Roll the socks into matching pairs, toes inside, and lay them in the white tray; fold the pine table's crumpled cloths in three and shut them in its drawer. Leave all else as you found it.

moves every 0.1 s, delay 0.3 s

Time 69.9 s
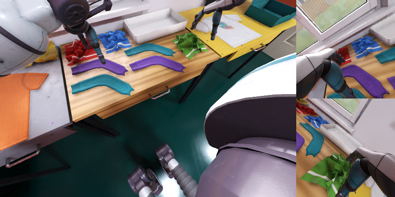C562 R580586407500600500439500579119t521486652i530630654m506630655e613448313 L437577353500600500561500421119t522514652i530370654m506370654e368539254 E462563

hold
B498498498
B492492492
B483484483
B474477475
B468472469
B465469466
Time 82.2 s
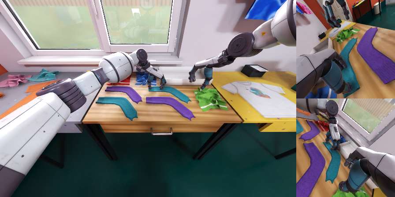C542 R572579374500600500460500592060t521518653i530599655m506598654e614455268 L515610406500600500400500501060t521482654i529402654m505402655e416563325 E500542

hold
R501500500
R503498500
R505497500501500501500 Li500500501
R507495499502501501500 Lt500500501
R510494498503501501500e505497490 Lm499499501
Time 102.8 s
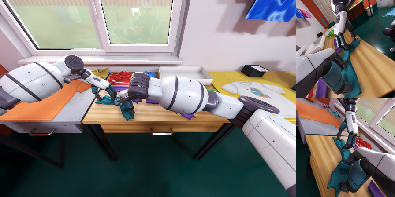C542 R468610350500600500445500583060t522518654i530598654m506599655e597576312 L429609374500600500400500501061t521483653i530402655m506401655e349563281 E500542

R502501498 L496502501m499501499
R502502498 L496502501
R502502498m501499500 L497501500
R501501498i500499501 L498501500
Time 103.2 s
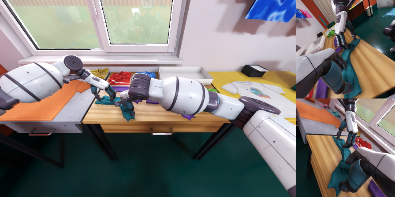C542 R469610349500600500445500583061t522518654i530598654m506599655e598576312 L428610374501600500400501501061t521482653i530401655m506401655e349563281 E500542

hold
Rm500498500 Li501502500
Lm501500501
hold
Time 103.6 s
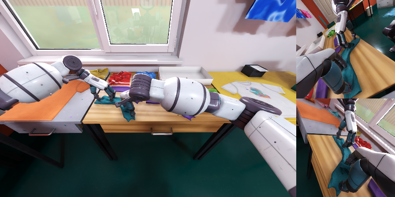C542 R469610348499600500445499583060t522518654i530599655m506598655e598577311 L427610374500600500400500501060t521482653i530402655m505402654e349563281 E500542

hold
Ri500499499m499499500
L499502500i499501500
hold
Ri499499500
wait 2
Ri500499500
R500502499499501499500
R499502498499502499500 L499502500500501501500
R497501496500503500500 L499502500500503501500
R495502494500504500500i501499500m501500500 L499502500500504500500
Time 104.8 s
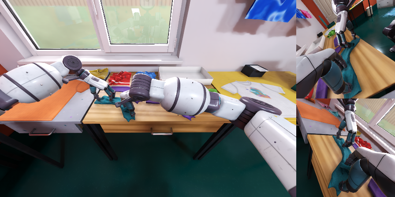C542 R469610348500600500445500583060t522518654i529598655m505598654e598577312 L427610374501600500400501501060t521482653i530402655m506402655e349563281 E500542

R494502493499504500500 L499502500500504500500
R493502492499505500500 L498502500500505501500m500500499
R493502492500505500500 L498502500500506501500
R493502492500505499500 L499502500500506500500
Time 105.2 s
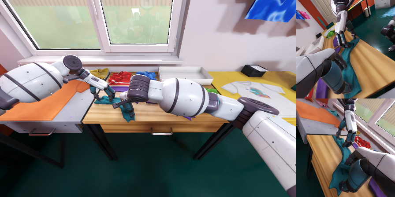C542 R468610347500600500449499586060t522518654i530598655m506598654e596578312 L427610374501600500400501505060t521482653i530402655m506402655e349564281 E500542

R493501492499505499500 L499502499499505500500
R492501492499505500500 L499502499499505501500
R493502492499506500500 L499502499500506501500m499500501
R493502492499506499500m499499500 L500502499500506501500
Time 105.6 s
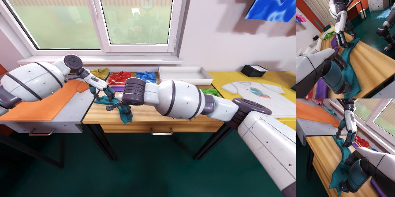C542 R465610343500600500455499589060t522518654i530598655m506598654e591579314 L426610374501600500401501513060t521482653i530402655m506402654e351564283 E500542

R493502491500505499500 L500502499500505500500
R493502492500505500500i499499500 L500502499500505500500t501500499i501500499
R493501492499505500500 L500502499500506500500
R492502492499505500500 L500503499500506501500m501500500
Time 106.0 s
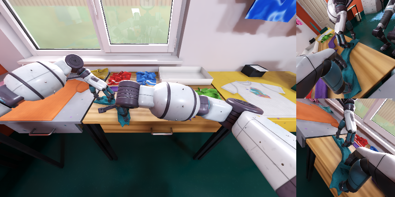C542 R462610340500600500462500593060t522518654i530598655m506598654e586581315 L426610374500600500402500521060t521482653i529402655m505402654e352564284 E500542

R492502492499506499500 L500502499500506501500
R493501492499506499500m501500500 L500502498499505501500
R492502492499505500500i501500500 L500502498499506500500t499500501i500500501
R492502492500505500500 L500502499500506500500
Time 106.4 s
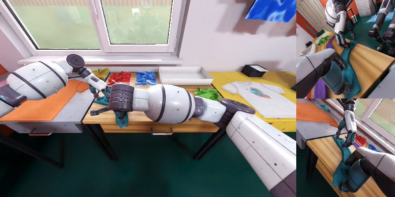C542 R460610337499600500469499595060t522518654i529598655m505598654e581583316 L426610373501600501404500528060t522482652i530402654m505402654e353565286 E500542

R492501492500506500500 L501502498500506501500
R493502492499506500500 L501502498500505501500m500499501
R493502492499505500500 L501503498500506500500
R493501492499505499500 L501502498499506500500
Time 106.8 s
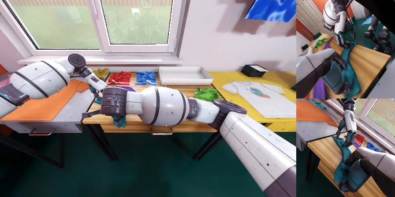C542 R457610334500600501477499597060t522518654i530598655m506598654e575584317 L426610373501600500407501536060t522482653i530402655m506402654e354565287 E500542

R493502493499505499500 L501502498499505501500
R492502493499505500500m500499501 L501502498500505501500i499500500
R494502495500504500500 L501502498500504501500
R496502496500503500500 L501502498500503501500
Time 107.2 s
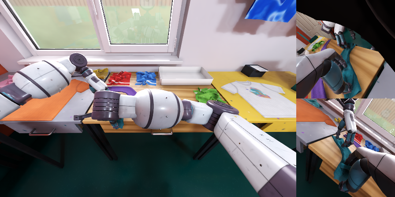C542 R454610330500600500485500599060t522518654i530598655m506599654e569586317 L426610372501600500410501543060t521483653i530402655m506402655e356565289 E500542

R497502498 L501502499500502500500
hold
Li501500500
R500502500m499500500 Lm500498500
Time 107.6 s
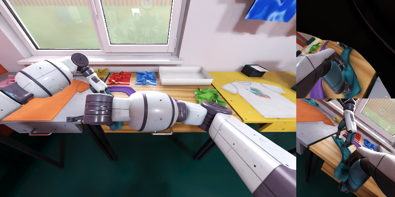C542 R452610328499600501490499600060t522518654i530598655m506598655e566587317 L426610371500600500412500547060t521482653i529402655m506402655e356565289 E500542

hold
hold
R500501499499499499500e500494503
R500500498e501489505
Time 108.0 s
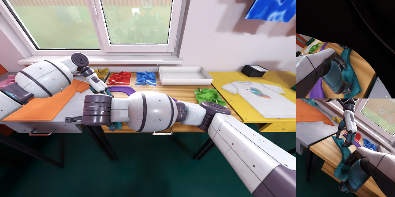C542 R452610328499600501490499600060t522518654i530598655m506598655e566587317 L427610371501600500412501548060t521483653i530402655m506402655e356565289 E500542

R499499497498498500500m500499500e503486506
R499498496498497500500m501499500e504486505 Li500499501
R500499494499497500500e504486505 Lt500499500
R500499493500497500500e503486504
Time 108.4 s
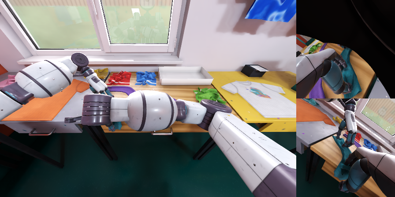C542 R452610328500600500489500599060t522518654i530598655m505599655e566584318 L427609371501600500412501548060t521483653i530402654m506402654e356565289 E500542

R500500492e503488504
R500500492500498500500e502488504
R500501492499498500500m500500499e502492503 Li500500499
R501501492499497500500e502498500
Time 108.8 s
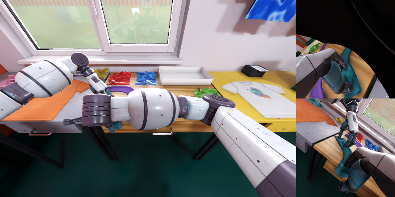C542 R452610325501600499485501599060t522518654i530598655m506598655e568577321 L427609371501600500412501548060t521482653i530402655m506401655e356565289 E500542

R501501492 Li500499499
R500501493500498500500 Lm500501500
R500503495
R500505497500499500500
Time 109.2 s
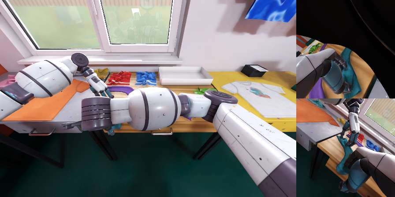C542 R452610322501600499482501598060t522518654i530598655m506598654e568575322 L427610371501600500412501548060t521482653i530402655m506401655e356565289 E500542

R501506497500499500500m499500501
R501506498 Lt499500499
R500506499
R500506499499499500500 Li500500501
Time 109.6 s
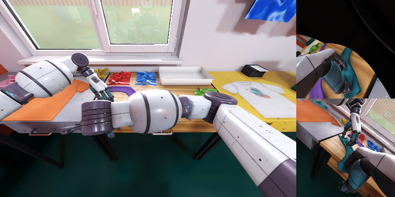C542 R452611319501600499480501598060t522518654i530598655m506598654e569577321 L427610371501600500412501548060t521482653i530402654m506401654e356565289 E500542

hold
R500504501499500500500m500502501 Lt501500501
R500503501
hold
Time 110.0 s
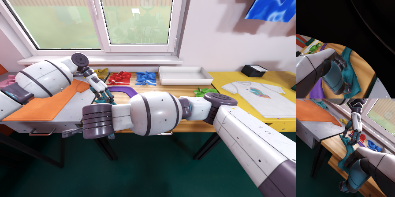C542 R452613319501600500479500598059t522518654i530598655m505597654e569578321 L427610371501600500412501548060t521482652i530401655m506401654e356565289 E500542

R501502500499499500500m501503501
R503496499499495500500m501504501 Lm500501500
R505490498499490500500
R508487499499488500500e521486501 L500502501500500501500
R510487499499487500500m500499499 Lt500501500
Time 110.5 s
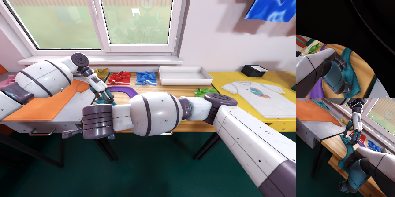C542 R452612318501600500477500597059t522518654i530598655m506597655e570577321 L427610371501600500412501548060t521482653i530402655m506401654e356565289 E500542

R513488500500486500500 Li500501500
R514491500500487501500 Lm500501500
R509494501500492501500 Li500501499
R503498501
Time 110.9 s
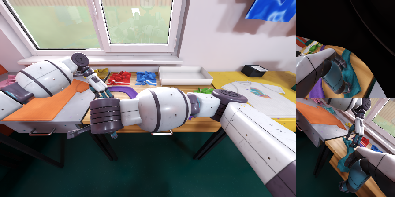C542 R456607317501600499460501592061t522518654i530598655m506599655e579572320 L427609371500600500412501548060t521482653i530401655m506402654e357565289 E500542

hold
hold
hold
hold
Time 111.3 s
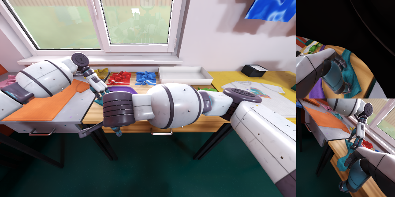C542 R459605317500600500451500587060t522518654i530598655m506599654e584571319 L427610371500600500412500548060t521482653i530402654m506402654e356565289 E500542

R501500501
R501501501 Li500500501
Lm499500501
hold
L500502500t501500499
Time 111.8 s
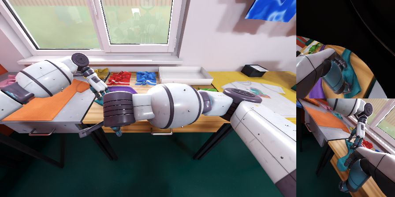C542 R459605318500600500452500588060t522518654i530598655m506599654e584571319 L427610371500600500412500548060t521482653i530402654m506402654e357565289 E500542

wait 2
L500502501m500499500
L500502502t499500501i500499500
L500502505m501499500
L500502507
L500502508
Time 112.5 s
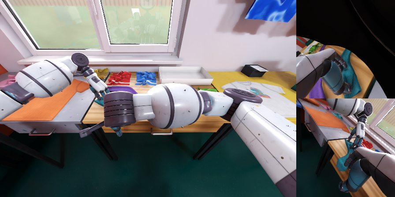C542 R459605318500600500452500588060t522518654i530598655m506599654e584571319 L426609371500600500412501548060t522482652i530402655m505402655e357565289 E500542

L499502509
L499502510
L499502510
L499502510i499501499
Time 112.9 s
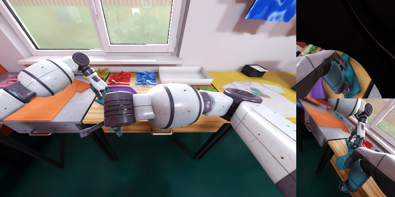C542 R459605318500600500452500588060t522518654i530598655m506599654e584571319 L426609374500600500412501548061t521482653i530401655m506401655e359565292 E500542

L499502510
L499502509m499501499
L499502509
L499502508
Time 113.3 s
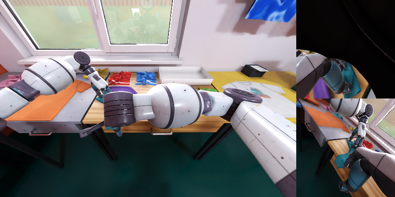C542 R459605318500600500452500588060t522518654i530598655m506599654e584571319 L426609377501600500412501548060t521482653i530401655m506401655e361565294 E500542

L500501506
L500501504i501500501m500500501
hold
Lt500501500
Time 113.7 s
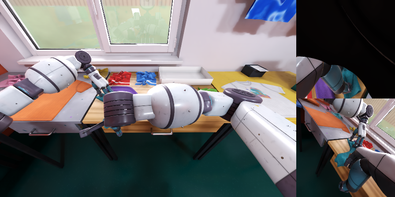C542 R459605318500600500452500588060t522518654i530598655m506599654e584571319 L426610381500600500412500548060t521482653i529402654m505402654e363565296 E500542

Lt500501499
hold
hold
hold
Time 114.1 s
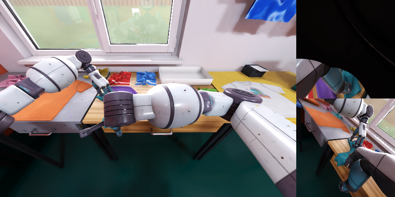C542 R459605318500600500452500588060t522518654i530598655m506599654e584571319 L426609381500600500412500548060t521482653i530402655m505402654e364565296 E500542

Lt500500501
hold
hold
Lm501499500
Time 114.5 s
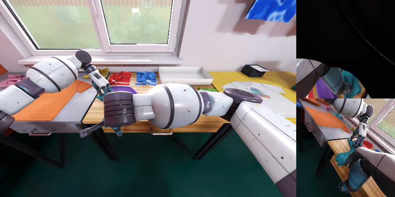C542 R459605318500600500452501588060t522518654i530598655m506599654e584571319 L426609381500600500412500548060t521483653i530402655m506402654e364565296 E500542

Rt500499500i500501500 Li500500499
R498500499502500501500t500495500i500505500m499504500
R496500497504501502500
R494501495507503504500m500504500
